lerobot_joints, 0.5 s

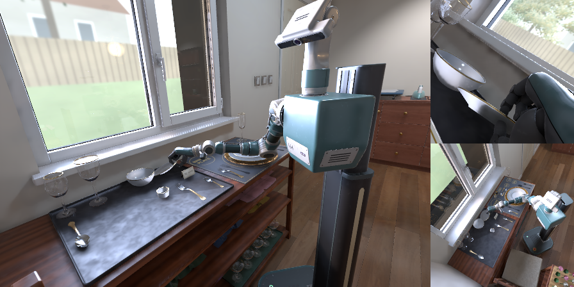R joints -11 44 15 99 42 -17 3, 561 -453 812, 67 -6 -74, 74 -7 67, 0, tips 18 33 106, 20 48 107, 7 45 65, -10 42 58, -22 41 53. Torso joints 605. Base. Camera 434 586 1245, -11 -95 -31, -99 13 -7
{"j1.pos": -10.7, "j2.pos": 44.1, "j3.pos": 15.4, "j4.pos": 99.2, "j5.pos": 42.1, "j6.pos": -17.4, "j7.pos": 3.1, "grip.pos": 0, "thumb_x.pos": 18.0, "thumb_y.pos": 33.0, "thumb_z.pos": 105.7, "index_x.pos": 20.0, "index_y.pos": 47.7, "index_z.pos": 106.9, "middle_x.pos": 6.5, "middle_y.pos": 44.7, "middle_z.pos": 65.1, "ring_x.pos": -9.7, "ring_y.pos": 42.3, "ring_z.pos": 58.1, "little_x.pos": -21.8, "little_y.pos": 41.4, "little_z.pos": 52.8, "t1.pos": 604.6, "forward.pos": 0.0, "left.pos": 0.0, "turn_left.pos": 0.0}

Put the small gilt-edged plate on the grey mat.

{"j1.pos": -14.6, "j2.pos": 38.2, "j3.pos": 21.9, "j4.pos": 108.6, "j5.pos": 38.6, "j6.pos": -14.5, "j7.pos": 2.9, "grip.pos": 0, "thumb_x.pos": 18.0, "thumb_y.pos": 40.0, "thumb_z.pos": 102.7, "index_x.pos": 22.1, "index_y.pos": 37.7, "index_z.pos": 98.9, "middle_x.pos": 6.5, "middle_y.pos": 44.7, "middle_z.pos": 63.1, "ring_x.pos": -10.7, "ring_y.pos": 43.5, "ring_z.pos": 56.3, "little_x.pos": -21.5, "little_y.pos": 41.6, "little_z.pos": 51.7, "t1.pos": 604.7, "forward.pos": 0.0, "left.pos": 0.0, "turn_left.pos": 0.0}
